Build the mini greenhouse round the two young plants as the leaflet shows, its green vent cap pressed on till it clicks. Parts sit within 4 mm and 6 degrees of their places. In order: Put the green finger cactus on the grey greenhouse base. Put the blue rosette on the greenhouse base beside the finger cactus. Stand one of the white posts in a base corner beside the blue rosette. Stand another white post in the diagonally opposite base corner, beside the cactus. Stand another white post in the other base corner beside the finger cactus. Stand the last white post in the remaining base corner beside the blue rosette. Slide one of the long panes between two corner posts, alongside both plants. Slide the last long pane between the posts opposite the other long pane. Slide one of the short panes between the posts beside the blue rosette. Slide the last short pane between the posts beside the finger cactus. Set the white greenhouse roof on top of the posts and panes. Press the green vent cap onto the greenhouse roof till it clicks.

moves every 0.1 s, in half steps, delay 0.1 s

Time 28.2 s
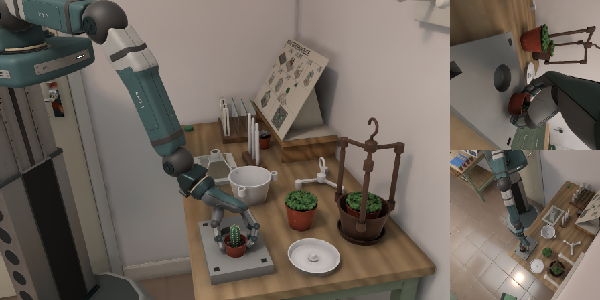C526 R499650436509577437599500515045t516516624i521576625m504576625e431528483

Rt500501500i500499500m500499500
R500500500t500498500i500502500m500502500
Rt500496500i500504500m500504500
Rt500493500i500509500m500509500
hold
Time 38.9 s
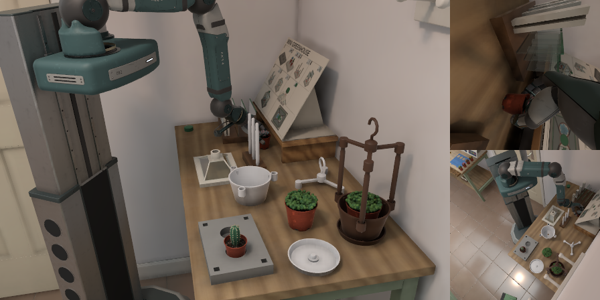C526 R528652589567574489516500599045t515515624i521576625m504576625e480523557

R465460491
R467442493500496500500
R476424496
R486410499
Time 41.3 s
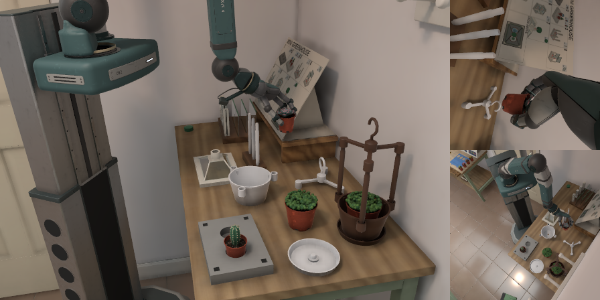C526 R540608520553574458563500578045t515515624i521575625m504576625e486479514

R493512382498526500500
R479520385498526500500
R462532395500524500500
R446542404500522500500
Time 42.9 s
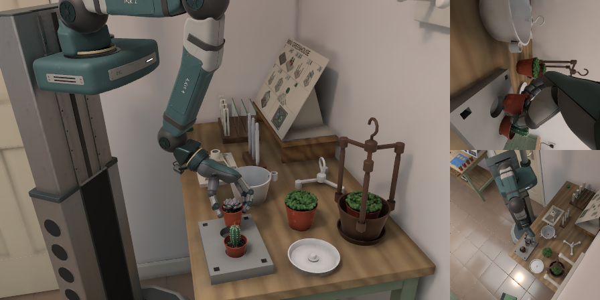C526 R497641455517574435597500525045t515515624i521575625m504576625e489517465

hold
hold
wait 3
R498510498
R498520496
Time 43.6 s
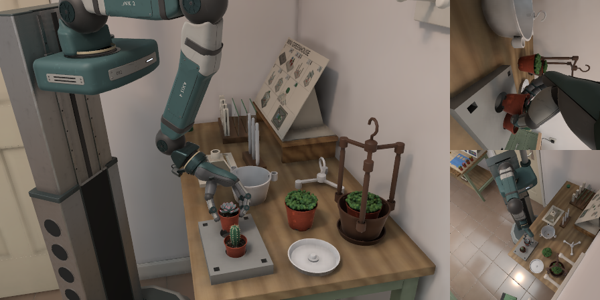C526 R496642454516574434597500524045t515515624i521575625m504576625e489518463

R500526496
R502528498500500500500
R502528500
R502524502
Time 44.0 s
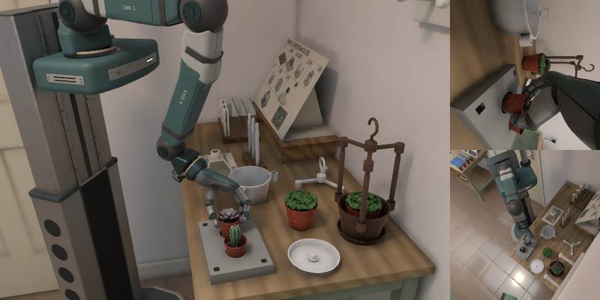C526 R496646453516574434597500523045t515515624i521575625m504576625e489522463

R502514500
hold
R500500500
hold
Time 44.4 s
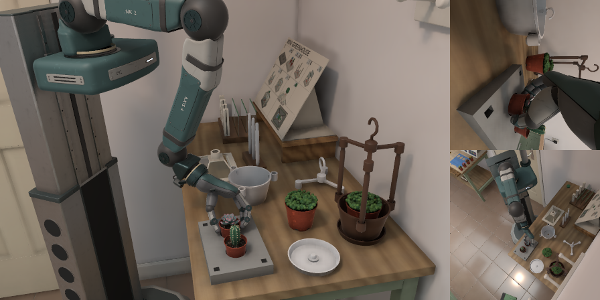C526 R496650454516574434597500523045t515515624i521575625m504576625e489526463

hold
Rt501506500i500497500m500498500
Rt500499500i500499500m500499500
Rt500498500i500502500m500502500
Rt500496500i500504500m500504500
Rt500493500i500509500m500510500
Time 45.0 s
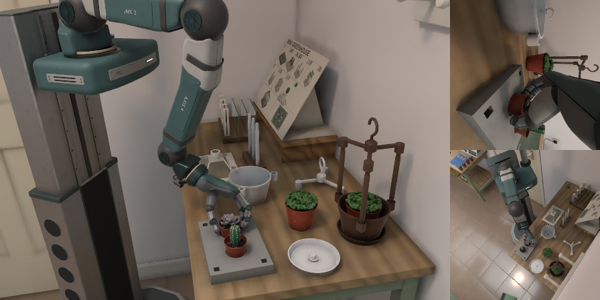C526 R496650453516574434597500523050t515512624i521578625m504578625e489526463

Rt500494500m500508500
Rt500498500m500504500
hold
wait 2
R497488510500496500500
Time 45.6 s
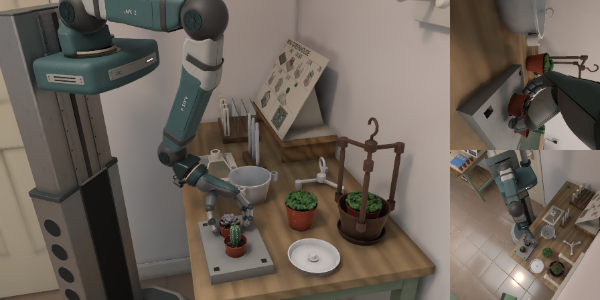C526 R496650454516574434597500523062t515508624i521585625m504585625e489526463

R494474523500494500500
R491462535500492500500
R489456539500490500500
R491460535500490500500
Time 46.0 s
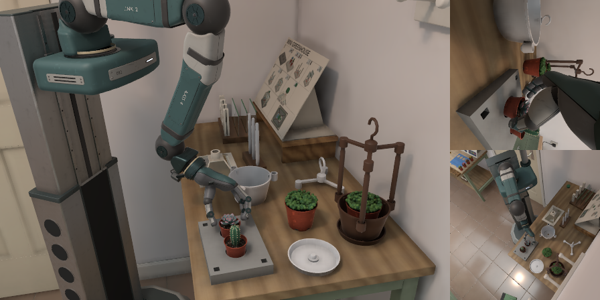C526 R495645458518574435596500527062t515508624i521585625m504585625e490522466

R494470527
R497486514500496500500
R498496504
R500500500
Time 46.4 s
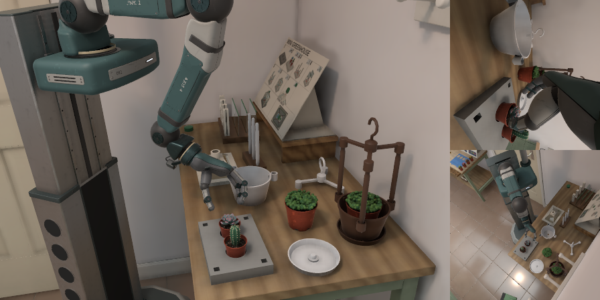C526 R494639463521574436595500531062t515508624i521585625m504585625e492518470

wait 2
Rt500498500i499503500m500495498
Rt500492501i498510501m501481490
Rt500485500i496513500m502463470
Rt500483498i495516498m502467456
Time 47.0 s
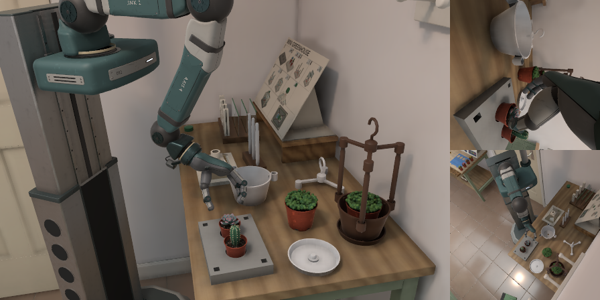C526 R494639463521574436595500532063t515505625i520590626m504577622e492518470

Rm502482463
hold
hold
Rm500500498
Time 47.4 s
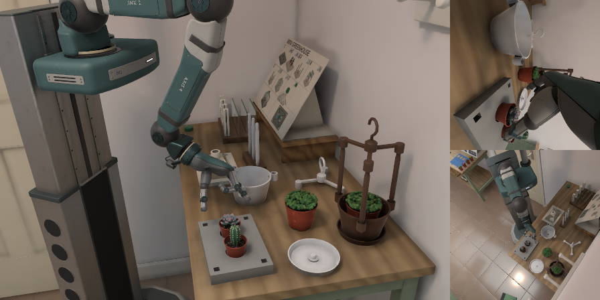C526 R494639463521574436595500532071t515489623i515606624m506544576e492518470

Rm500500499
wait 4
R517482513500494500500t500517502i500489502
R536464527500488500500
R553446540500482500500t500514501i500487501
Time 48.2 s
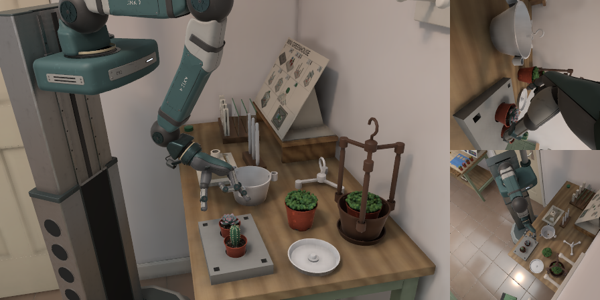C526 R495638464522574436594500533066t515492624i515602625m506544575e492516471

R564436549500480500500t500510500i500489500
R572430553500480500500t500511500i500490500
R572428553502480500500t500512500i500490500
R572428555502482500500t500510500i500490500
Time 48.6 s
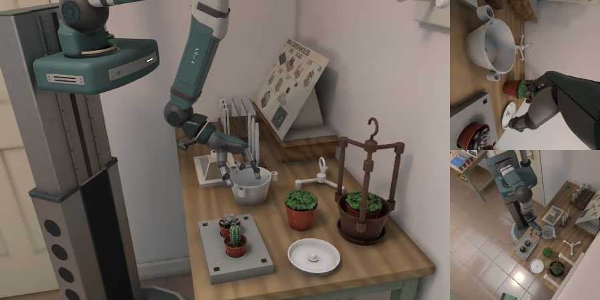C526 R508625473531574440589500545040t515510625i515586626m506544575e493499482

R571430559500482500500t500509500i500489500
R565436567500480500500t500500499i500497499
R558444578500478500500t501511498i501487498m500500498
R545456593500476500500t500501499i500496499m500500499
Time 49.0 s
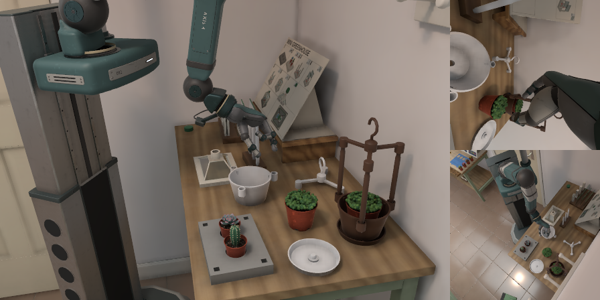C526 R522611485538574444582500557024t515521625i515575626m506544574e488481494

R532468604500474500500t501511498i501488498m500500498
R517480611502474500500t500497501i500502501m500500501
R507490614502472500500t500506499i500494499m500500499
R501498616500472500500t499496501i499505501m500500502
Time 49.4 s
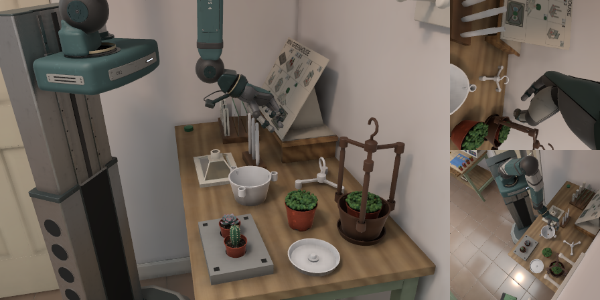C526 R530604505548574452571500571012t516527623i516566624m506544573e484474508

R499500618500472500500m500500501
R497500617502472500500
R495500617502474500500
R495500617502474500500
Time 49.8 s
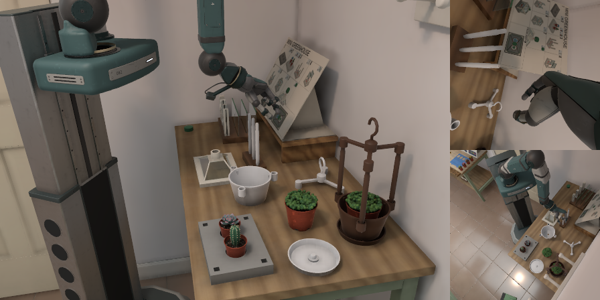C526 R530603532557574464553500585018t515524624i515570625m506544574e481474525

R495500619500474500500
R497500619500476500500
R495502617500476502500
R487504615502476502500
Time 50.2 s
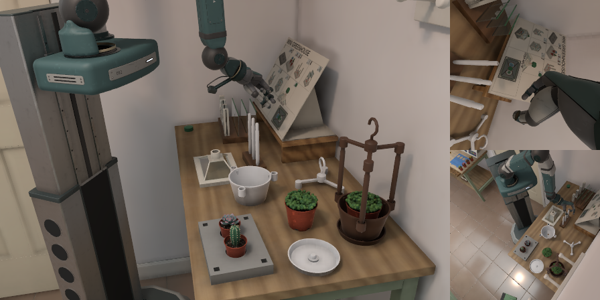C526 R530603553562574473539500592018t515524624i515570625m506544574e478474534

R477508614502476500500
R462516609502476500500
R450526600500476500500
R435534589500476500500
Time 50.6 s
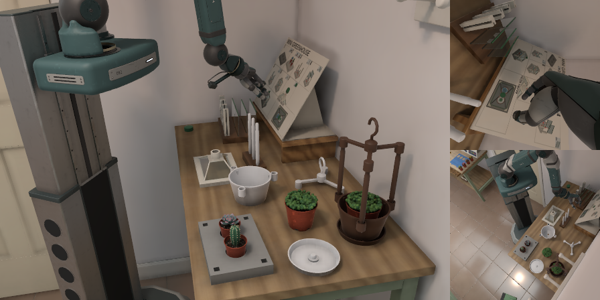C526 R527605576565574484524500597018t515524624i515570625m506544574e473477545

R424538580502478500500
R418540575502478502500
R415544569500478502500
R413544567500476500500
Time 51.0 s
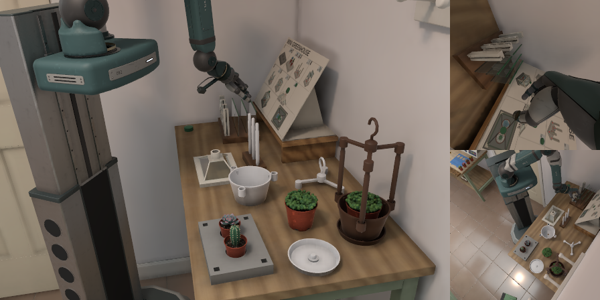C526 R513613593566575495508500600018t515524624i515570625m506544574e468484557

R417544563500478500500
R430534554502482500500
R447526540500486500500
R470514522500492500500
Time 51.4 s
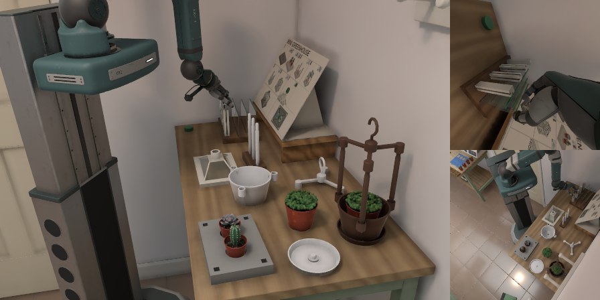C526 R497622606566575505493500600018t515524624i515570625m506544574e462492567

R487504509
hold
hold
R500500500
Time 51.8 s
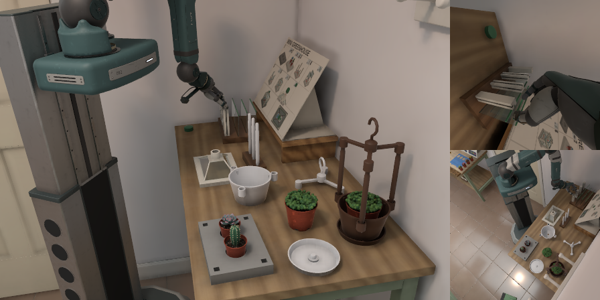C526 R493623609566575508489500599018t515524624i515570625m506544574e460494570

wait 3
R500510500500502504500
R500520502499506508500
R500530502499504508500
R500534500
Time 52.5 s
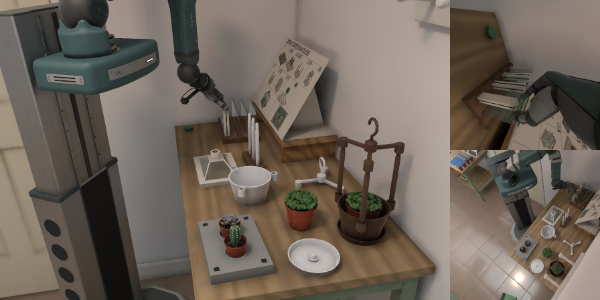C526 R493626609564576506490500600018t515524624i515570625m506544574e460495570

R498524500
hold
hold
R500500498t500505500i500496500
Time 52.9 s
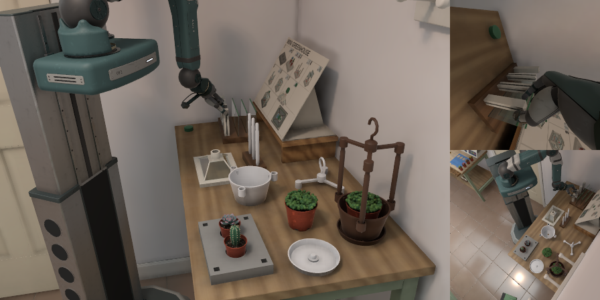C526 R493630609563578505491500600018t515524624i515570625m506544574e461499571

hold
Rt500505500i500496500
Rt500504500i500495500
Rt500504500
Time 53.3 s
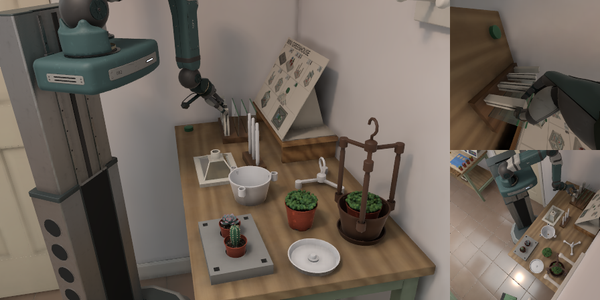C526 R493630609563577505491500600010t515529624i515566625m506544574e461499571

Rt500504500i500495500
Rt500501500i500497500
Rt500503499i500496499
Rt501507498i501493498m500500497
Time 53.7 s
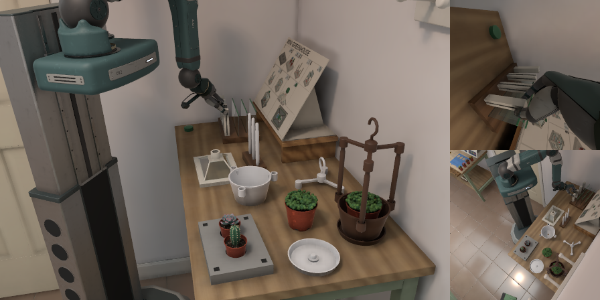C526 R493630609563577505491500600008t515531625i515563626m506544574e461499571

Rt501510497i501490497
Rm500500497
Rt501511497i502490497m500500497
Rt501510497m500500497
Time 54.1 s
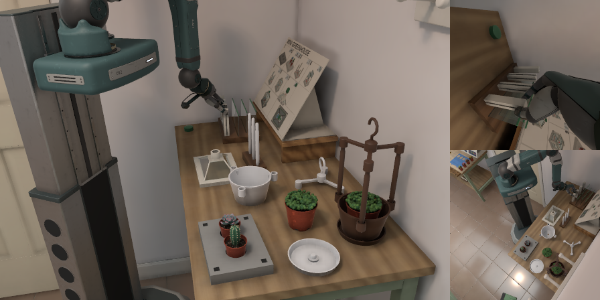C526 R493630609563577505491500600006t515532624i515562625m506544571e461499571

Rm500500497
hold
R500496500m500500497
R500476500t501508498i501491497m500500497
R500452500m500500497
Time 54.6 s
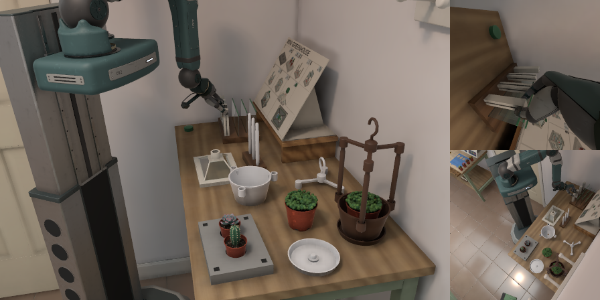C526 R493630609563577505491500600006t515532624i516562625m506544567e461499571

R504430506t500507498i501492498m500500497
R509416511500502502500i501493498m500501498
R516402519
R520394523
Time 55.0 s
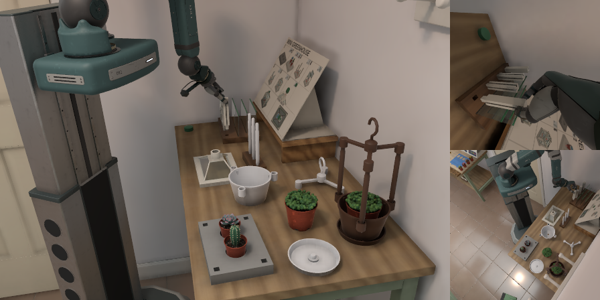C526 R494615611562578505492500600007t515532624i516562625m506545563e457482566

R520388525500502502500t500506498m500500501
R520388525
R520388525500502502500
R522388524500502502500i501494499
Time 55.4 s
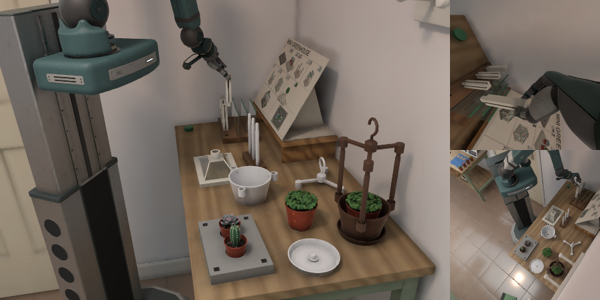C526 R498592616562579505493500600007t515531624i516562625m506545564e450465556

R525390516500504502500t501507499
R530394504500506502500
R538410477500510502500i500493498
R544430452500514502500
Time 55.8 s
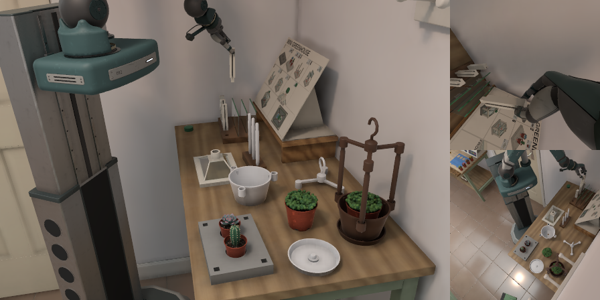C526 R502572619561579503495500600007t515532624i516562626m506545564e445456547

R550456424500520504500
R553476408500522504500
R554492397500524502500
R554498393498524502500
